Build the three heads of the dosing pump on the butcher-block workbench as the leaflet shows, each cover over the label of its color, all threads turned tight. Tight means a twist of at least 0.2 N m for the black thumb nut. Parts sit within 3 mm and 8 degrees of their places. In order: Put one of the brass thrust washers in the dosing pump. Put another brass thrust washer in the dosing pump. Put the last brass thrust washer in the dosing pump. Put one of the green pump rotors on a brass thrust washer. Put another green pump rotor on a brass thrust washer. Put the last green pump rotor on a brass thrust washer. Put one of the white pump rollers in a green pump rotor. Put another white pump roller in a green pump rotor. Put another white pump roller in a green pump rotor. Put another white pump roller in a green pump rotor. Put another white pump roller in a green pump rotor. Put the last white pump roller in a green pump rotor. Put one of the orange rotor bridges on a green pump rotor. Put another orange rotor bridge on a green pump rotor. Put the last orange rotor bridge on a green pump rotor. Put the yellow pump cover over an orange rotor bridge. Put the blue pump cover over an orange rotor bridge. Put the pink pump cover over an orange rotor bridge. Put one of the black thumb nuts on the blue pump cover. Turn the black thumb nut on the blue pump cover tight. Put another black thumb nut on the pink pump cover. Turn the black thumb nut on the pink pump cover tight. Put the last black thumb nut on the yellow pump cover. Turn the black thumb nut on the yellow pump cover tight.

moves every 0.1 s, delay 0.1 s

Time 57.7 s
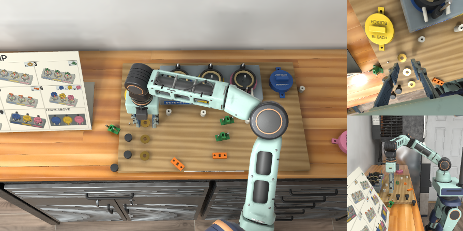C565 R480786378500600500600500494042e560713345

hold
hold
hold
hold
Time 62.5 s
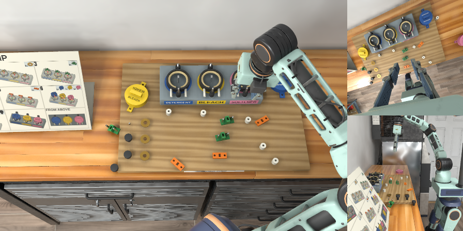C565 R552727371497599515599505491042e599691295

R505475487505501499500e488485469
R503476486505501498500e485485469
R500477485505501498500e482485469
R497479487505500497500e479486470
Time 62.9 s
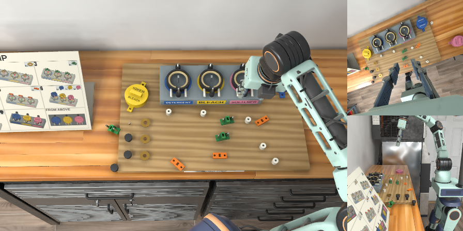C565 R554716365498597523599504490042e595684281

R495482488504500496500e476486473
R493486490503500496500e473486476
R491489492502500496500e470487479
R490493495501499496500e468489483
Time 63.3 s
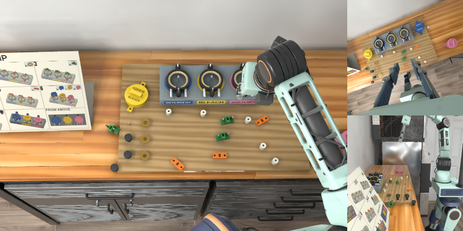C565 R551709360503596529600499491042e585678268

R488497497500499496500e467490488
R488501500499499496500e467490492
R489505503498499496500e468491497
R490510506497500496500e469493502
